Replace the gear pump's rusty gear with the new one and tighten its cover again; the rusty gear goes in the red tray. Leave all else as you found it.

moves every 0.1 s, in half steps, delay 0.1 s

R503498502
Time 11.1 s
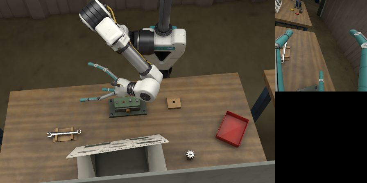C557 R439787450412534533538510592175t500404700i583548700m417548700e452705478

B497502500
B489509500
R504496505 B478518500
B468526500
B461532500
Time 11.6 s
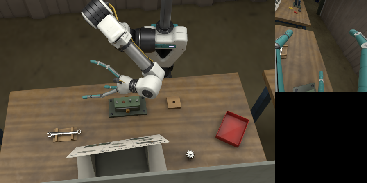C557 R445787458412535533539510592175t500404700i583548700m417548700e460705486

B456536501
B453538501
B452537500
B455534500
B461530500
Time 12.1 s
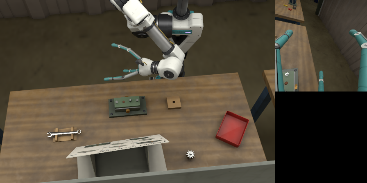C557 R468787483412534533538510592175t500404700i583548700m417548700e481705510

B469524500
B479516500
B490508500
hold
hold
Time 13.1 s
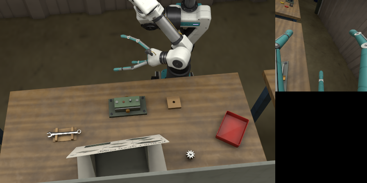C557 R475787492412534533538510592175t500404700i583548700m417548700e488705519

hold
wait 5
R501498503
hold
R502498501497498496500t500504500i497498500m503498500
R506500494492492482500t500509500i492495500m508495500
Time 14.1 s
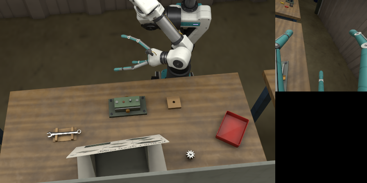C557 R475787492412535533538510592175t500405700i583548700m417548700e487705520

R507502488486484467500t500512500i490494500m510494500
R506504481481474453500t500511500i490495500m510495500
R505506478474468444500t500511500i490495500m510495500e347542561
R506508476471464441500t500511500i490495500m510495500e322572557
R506510473470460442500t500511500i491494500m509494500e312602546
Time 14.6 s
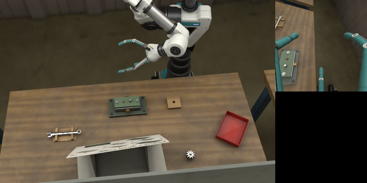C557 R477790486424564511525513596139t500424700i566538700m434538700e464710530

R505514471470458442500t500511500i491494500m509494500e317632533
R507518467474454444500t500511500i491494500m509494500e328654526
R507522463479450447500t500511500i490495500m510495500e348670518
R506526456486446451500t500511500i490495500m510495500e375664522
R506530448497442457500t500511500i490494500m510494500
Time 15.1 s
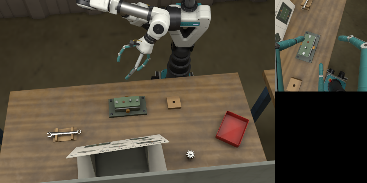C557 R480797476458588478499523597104t500442700i551530700m449530700e431739535

R509534443506438460500t500511500i490494500m510494500
R512536438518436467500t500512500i490494500m510494500
R514536434527436472500t500512500i490494500m510494500
R514536434538438477500t500512500i490494500m510494500
R513532439540442481500t500512500i489494500m511494500e514502450
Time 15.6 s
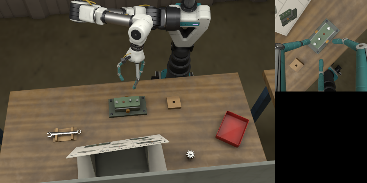C557 R484805463491598481461514591067t500461700i535520700m465520700e423755534

R512528449537452486500t500513500i489494500m511494500
R509520464529464489500t500513500i489494500m511494500
R506512481517478494500t500513500i489494500m511494500
Rt500506500i490494500m510494500
Rt500505500i495497500m505497500
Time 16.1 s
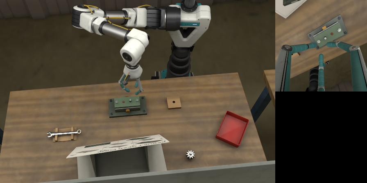C557 R486810457500600500440500580029t500481700i518511700m482511700e427753525

R503496502t500503499i498499499m502499499
Rt500509498i493496497m507496497
Rt500501500i498499500m502499500
hold
R503496504t500496501
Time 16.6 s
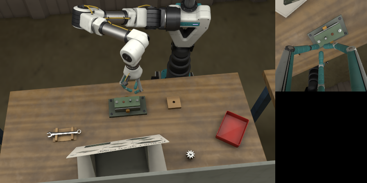C557 R486810457500600500440500580019t500485699i514508699m486508699e427753525

R503494504
hold
hold
R503496504
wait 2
R503502502500526500500
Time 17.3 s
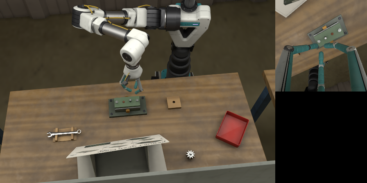C557 R486809457500600500440500580021t500483700i514508700m486508700e427753525

R505506503500554500500
R507510504500586500500e501494507
R507512504500604500500e501490510
R507512504500614500500e502488508
R507514504500618500500e501492507
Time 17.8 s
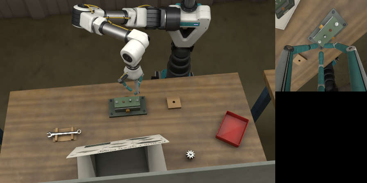C557 R487811457500600500484500599021t500483700i514508700m486508700e428751526

R507514504500620500500e501492507
R507516504500620500500e502494505
R507514504500620500500e497506501
R507514504500620500500e494514499
R507514504500620500500e497510498
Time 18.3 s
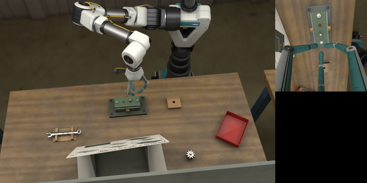C557 R488815458500600500564500577021t500483700i514508700m486508700e428750527

R507514504500622500500
R507514504500622500500e497510498
R507514504500622500500e497510496
R507514504500620500500e498506499
R507514504500620500500e497510498
